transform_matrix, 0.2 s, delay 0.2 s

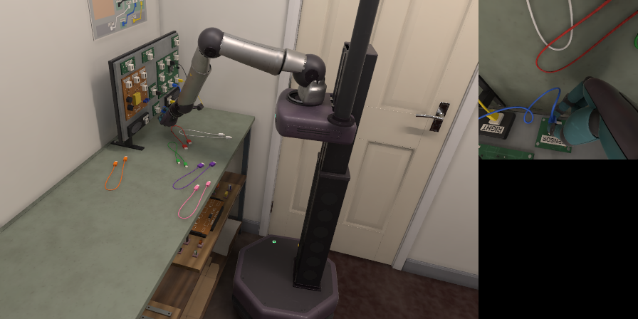R 680 -217 939, 68 -73 -3, 9 12 -99, 2, tips 15 34 125, 16 57 127, 6 45 63, -10 44 55, -22 42 50. Base. Camera 144 1252 1667, 9 -84 -53, -99 -15 7
matrix: -0.726 0.089 0.682 0.680 -0.672 0.124 -0.730 -0.217 -0.149 -0.988 -0.030 0.939; gripper: 0.002; thumb: 0.015 0.034 0.125; index: 0.016 0.057 0.127; middle: 0.006 0.045 0.063; ring: -0.010 0.044 0.055; little: -0.022 0.042 0.050
base: 0.000 0.000 0.000

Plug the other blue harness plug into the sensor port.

matrix: -0.725 0.056 0.687 0.688 -0.679 0.110 -0.726 -0.219 -0.117 -0.992 -0.042 0.942; gripper: 0.000; thumb: 0.017 0.054 0.118; index: 0.020 0.036 0.118
